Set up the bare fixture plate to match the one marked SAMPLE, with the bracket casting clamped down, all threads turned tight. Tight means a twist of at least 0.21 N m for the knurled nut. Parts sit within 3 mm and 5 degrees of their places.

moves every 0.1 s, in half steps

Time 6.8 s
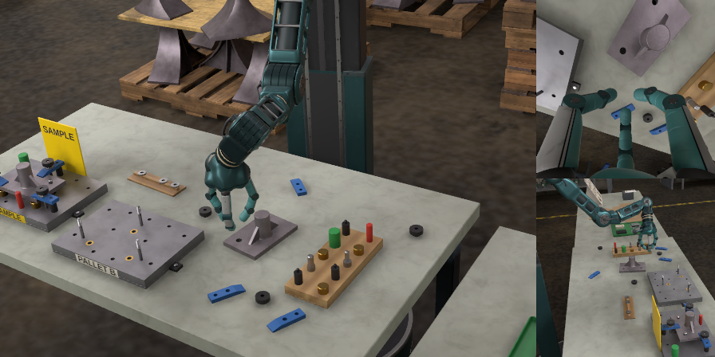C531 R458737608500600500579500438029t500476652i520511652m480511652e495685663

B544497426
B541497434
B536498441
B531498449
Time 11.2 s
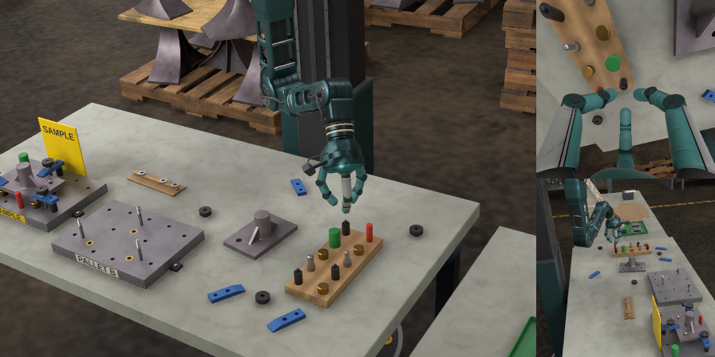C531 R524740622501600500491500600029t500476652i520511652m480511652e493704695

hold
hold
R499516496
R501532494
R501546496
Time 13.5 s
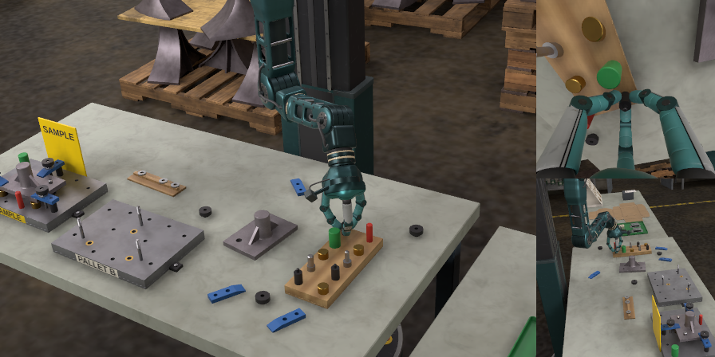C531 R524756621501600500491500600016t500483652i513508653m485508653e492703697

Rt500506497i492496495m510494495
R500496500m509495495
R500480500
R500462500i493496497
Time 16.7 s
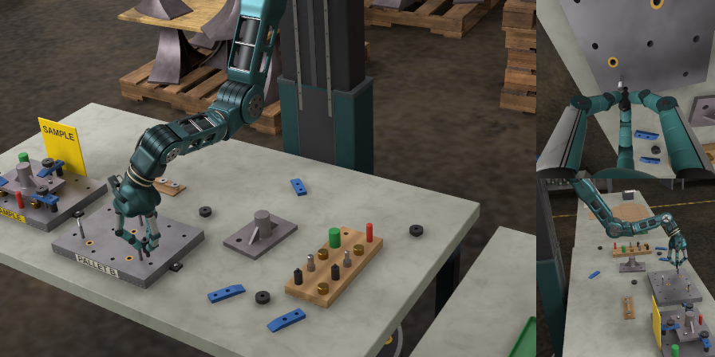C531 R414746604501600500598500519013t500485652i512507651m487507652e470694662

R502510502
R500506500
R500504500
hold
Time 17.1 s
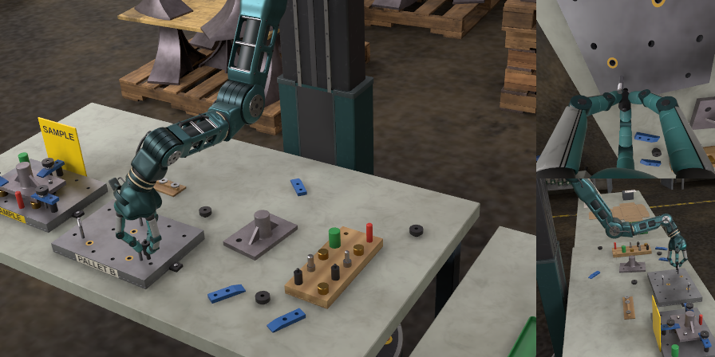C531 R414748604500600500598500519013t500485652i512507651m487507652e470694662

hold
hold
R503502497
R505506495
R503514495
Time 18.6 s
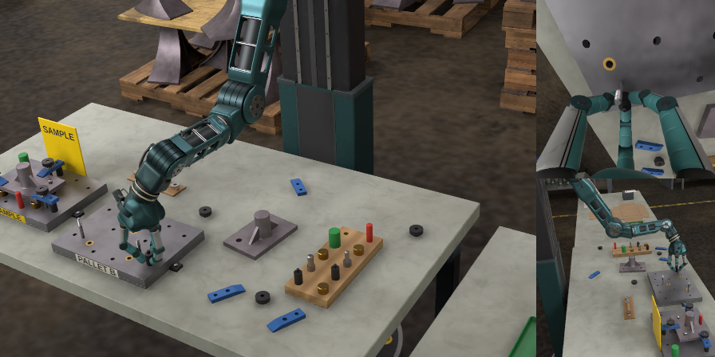C531 R415755604500600499598500519014t500484652i512507652m487508652e470694661

Rt500502499i497499499m503498499
Rt500499500i501500500m499500500
Rt500499500i501501500
Rt500498500i502501500m498501500
Rt500498500i502501500m498501500
Rt500494500i506504500m495503500
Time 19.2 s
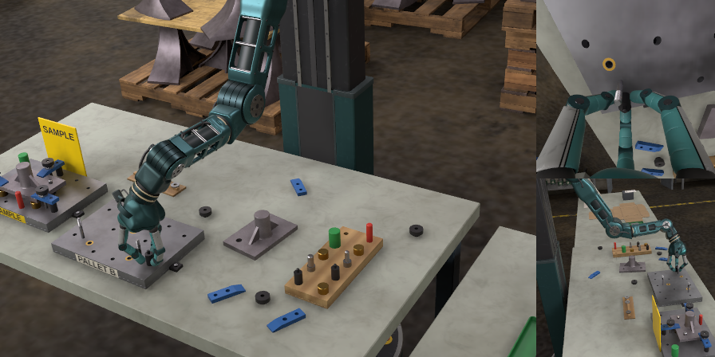C531 R415755604500600500598500519019t500482652i514508652m484509652e470694661

Rt500491500i509505500m492505500
hold
Rt500496501
hold
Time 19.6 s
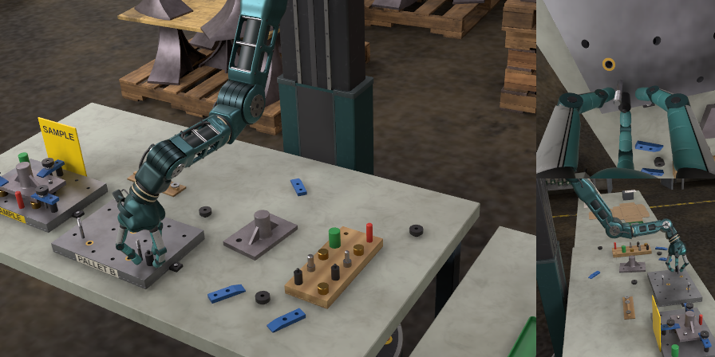C531 R415755604500600500598500519036t500473652i523513652m477513652e470694661

Rt500499501i501501501
R500496500
R500478500
R506458501
R525448503500498500500
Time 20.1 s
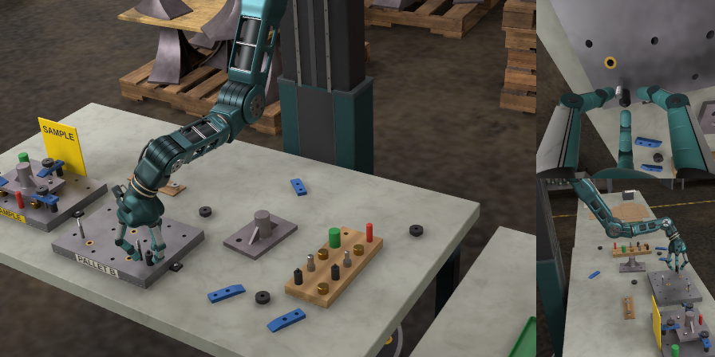C531 R415751604500600499598500519037t500473653i524514653m477513652e471694662

R550450503502494500500
R577462505502492500500
R594476507500490500500
R607486509500490500500
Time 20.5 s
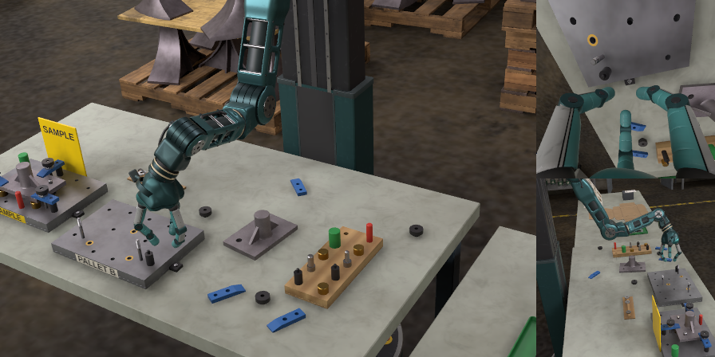C531 R429743605500600500597500524037t500473653i523514653m477513652e478697666

R611490510500490498500
R613492509502490498500
R611492510502488498500
R610492508502488500500
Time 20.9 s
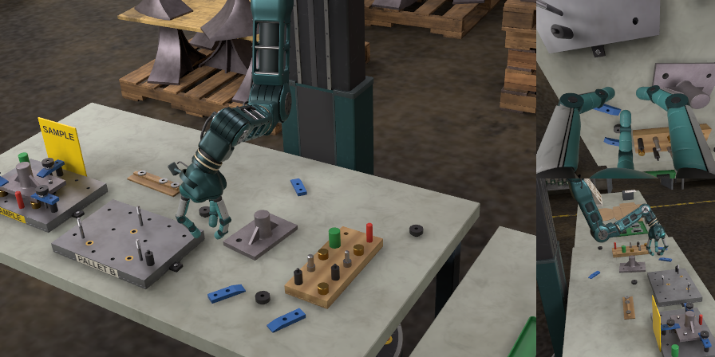C531 R452741606500600500595500532037t500473653i523514653m477513652e487701673

R612492507500488500500
R612492507500490498500
R613492509502490498500
R610490508502490498500
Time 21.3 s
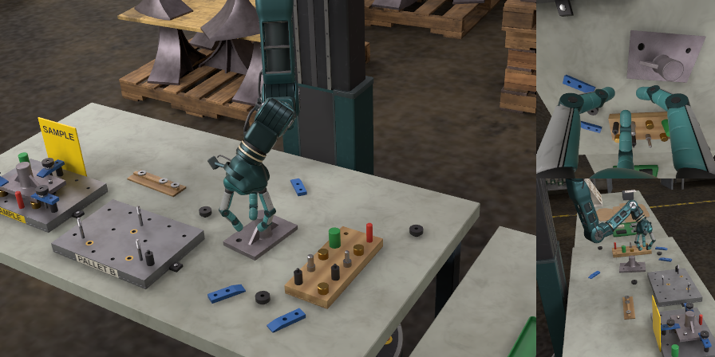C531 R475739608499600500592501539037t500473653i523514653m477513652e493702678

R610490508502488498500
R610492508500488498500
R612492507500488498500
R610496508502490498500
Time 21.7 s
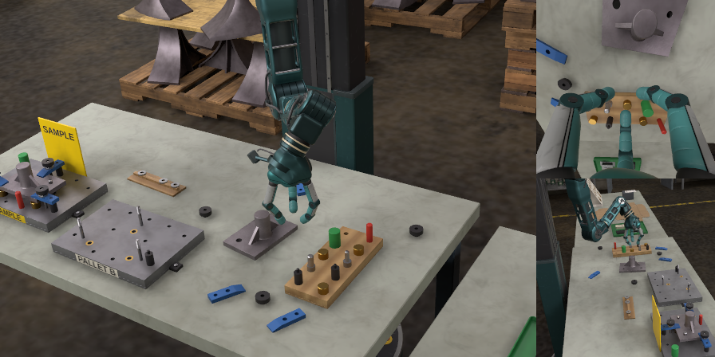C531 R498737610500600499589501546037t500473653i523514653m477513652e498702678

R604502507502490498500
R581516504500492498500
R556530502500494498500
R527532502
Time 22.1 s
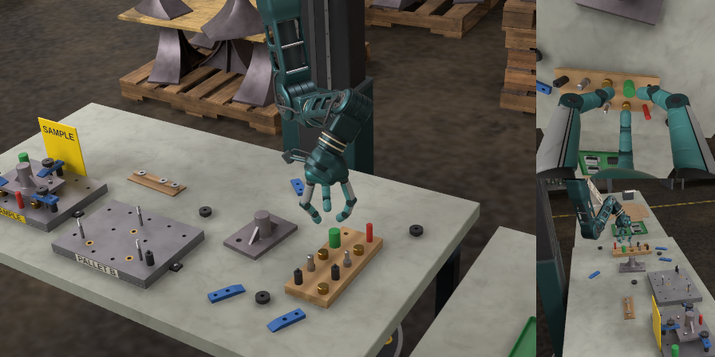C531 R515740611500600499586501551037t500473653i523514653m477513652e502701677

R510526500
R500516500
R498510500
hold
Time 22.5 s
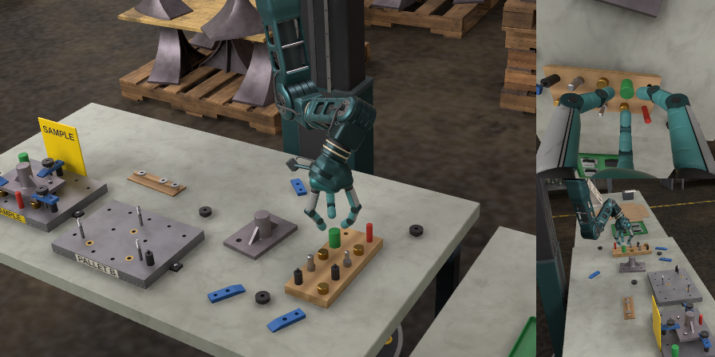C531 R517744611501600499586500552037t500473653i523514653m477513652e502701677

R500502500
hold
hold
R498518502
R499534506
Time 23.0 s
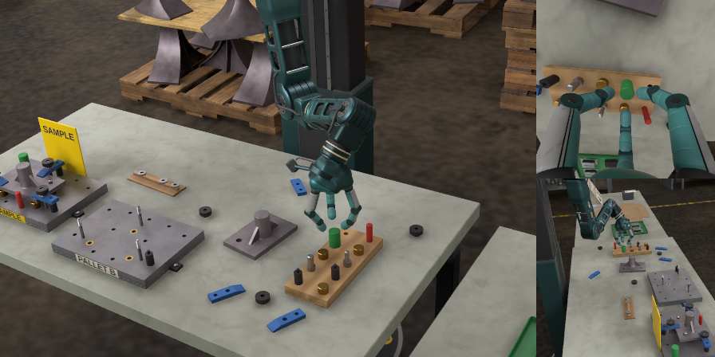C531 R517744611501600499586500551037t500473653i523514653m477513652e502701677

R499544506
R500540502
R500534500
R500522500
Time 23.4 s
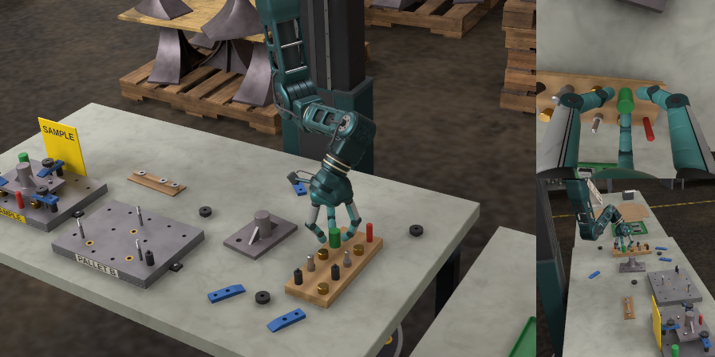C531 R517753612501600500586500551037t500473653i523514653m477513652e501702679

R500512500
hold
hold
hold
Rt500506500i495497500m504498501
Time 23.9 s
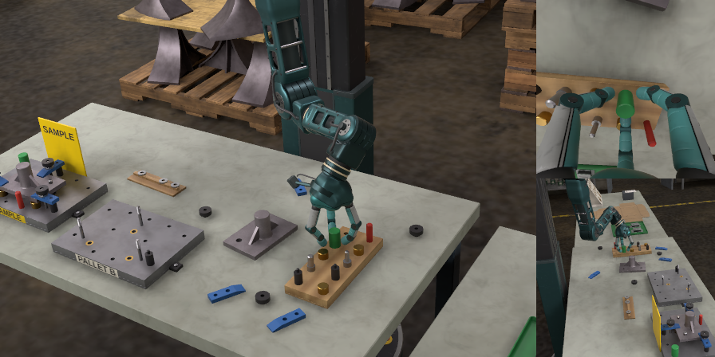C531 R517755612501600499586500552037t500473653i523514653m477513652e501702679

Rt500511500m509495501
Rt500506499i495497499m509495500
Rt500506500i495497500m506497500
Rt500501500i495497500m500500499
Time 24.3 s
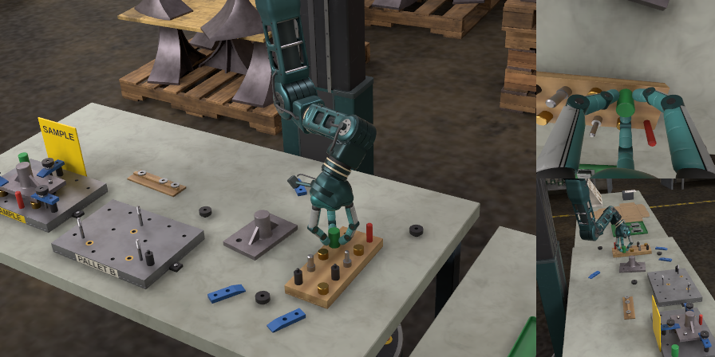C531 R517755611501600499586500552023t500481653i517510653m482510654e501702679

Rt500505498i496498498m507496497
Rt500508496i493496495m512493494
R500500500t500507497i494497496m511493495
R500486500t500507497
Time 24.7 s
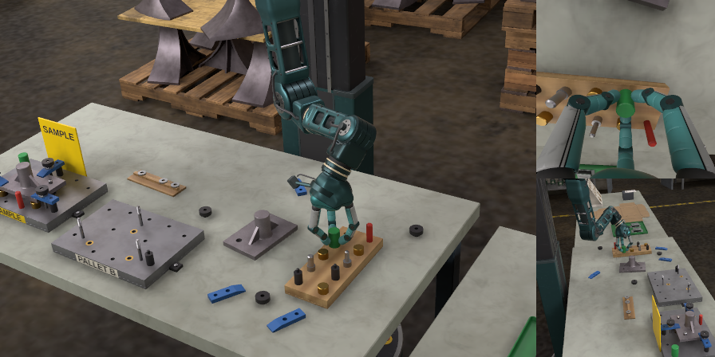C531 R517755611501600500586500552021t500482652i516509652m483510653e501702679

R500462500
R496436501
R492420502
R472426511500504500500t500508496i493496496m512493494
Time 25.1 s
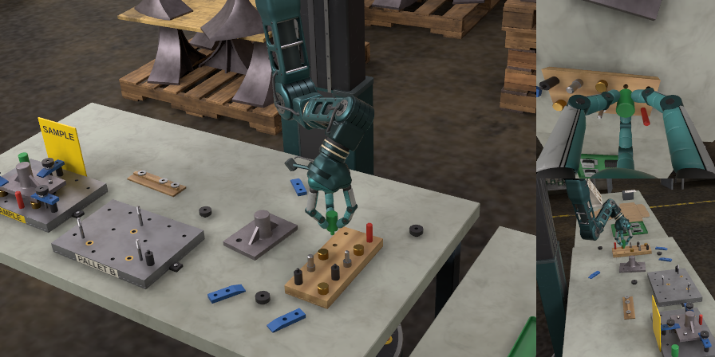C531 R516742612501600499586500551021t500482652i516509652m483510653e501702678

R441446521502508502500t500509496i491495496m513492493
R411470532502510502500t500510495i490494495m514491492
R394486538500512500500
R388494542500512500500
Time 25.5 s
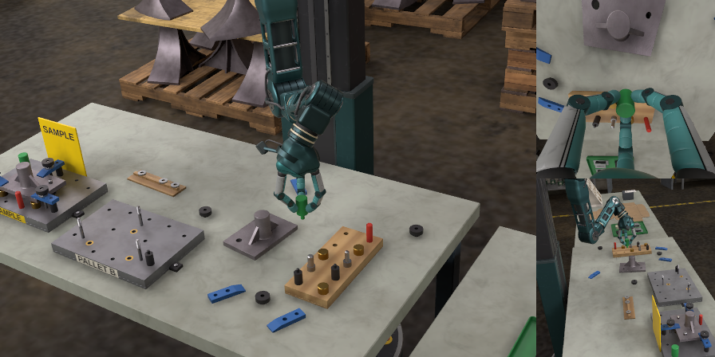C531 R497736619501600500590499545020t500482652i516509651m483510653e497703684

R388498542500514500500t500510496
R388498540500514502500
R390498539500514502500
R388498540500512502500
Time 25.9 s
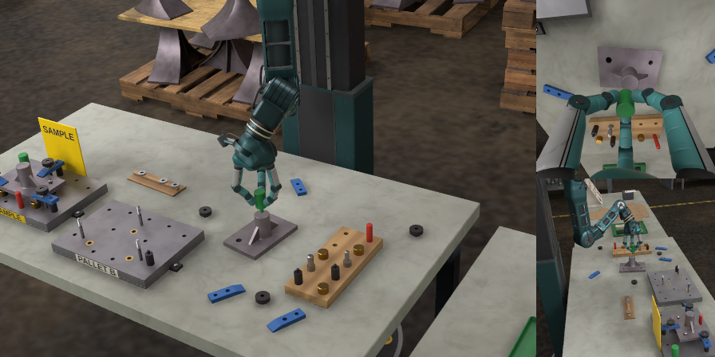C531 R475736627501600500593499536020t500482652i516509651m483510653e493704694

R388500540500512502500
R386498540500514502500
R388498540498514502500
R388498538498514502500
